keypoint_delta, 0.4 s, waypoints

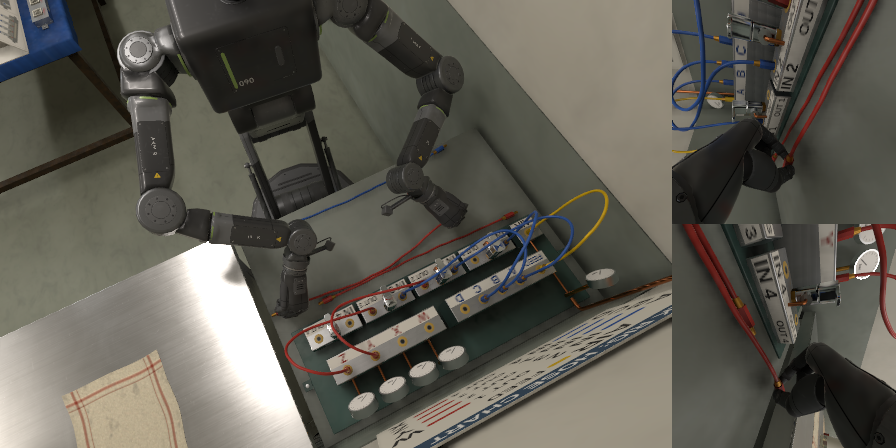R -205 1046 183, -59 76 -26, 40 0 -92, 1, tips 15 36 124, 16 58 126, 7 45 63, -10 43 56, -22 42 51. L 262 1044 440, 55 76 34, -53 0 85, 1, tips 15 -36 124, 16 -59 126, 7 -45 63, -10 -43 56, -22 -42 51. Base. Camera 1076, -6 93 37, 100 7 0

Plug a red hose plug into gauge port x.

R490459496526521508523521517t502512496i502486495m500500499r500500500l500500500 L509459506478521482473521489t502489497i502513496m500500500r500500500l500500500 B500500500
